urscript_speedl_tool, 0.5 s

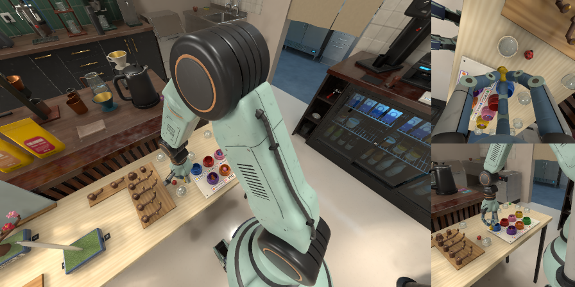R -141 645 316, 0 100 0, -55 0 84, 11, tips 0 -14 146, 12 7 146, -11 6 146. Base. Camera 754, 0 78 62, 100 0 0

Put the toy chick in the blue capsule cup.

speedl(in_tool([-0.122, 0.087, 0.014, 0.00, -0.01, 1.34]), a=5)
rq_move(241)
set_thumb([0.000, 0.000, 0.000])
set_index([0.000, 0.000, 0.000])
set_middle([0.000, 0.000, 0.000])
set_base([0.000, 0.000, 0.000])
